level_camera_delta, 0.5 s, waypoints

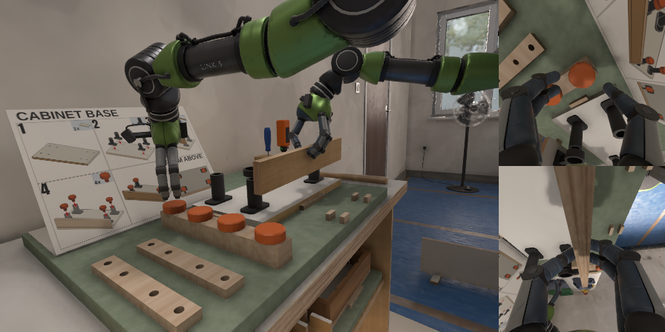R 137 98 679, -25 89 -38, 79 -4 -61, 12, tips 0 -15 144, 12 14 146, -12 14 146. L -170 141 567, 1 100 -4, -18 4 98, 63, tips 0 41 145, 12 -40 146, -12 -40 147. Base. Camera 1077, -1 18 98, 100 6 0

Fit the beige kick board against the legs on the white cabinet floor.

R500505500499500500489t500524488i500478490m500478490 L501504500500500500499t500500500i500500500m500500500 B500500500
